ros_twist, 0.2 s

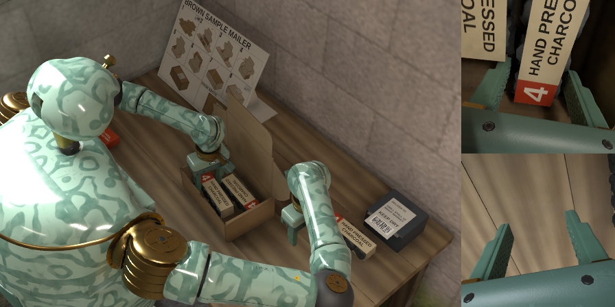R 457 -243 128, 0 0 -100, 99 -12 0, 57. L 437 101 35, -5 2 -100, -97 22 6, 57. Base. Camera -156 -729 1283, 42 52 -74, 75 -66 -4

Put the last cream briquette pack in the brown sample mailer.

right_twist: {linear: {x: 0.215, y: -0.095, z: -0.034}, angular: {x: 0.01, y: 0.01, z: 0.06}}
right_gripper: {position: 0.057}
left_twist: {linear: {x: -0.005, y: 0.020, z: 0.194}, angular: {x: 0.00, y: 0.00, z: 0.00}}
left_gripper: {position: 0.057}
cmd_vel: {linear: {x: 0.000, y: 0.000}, angular: {z: 0.00}}
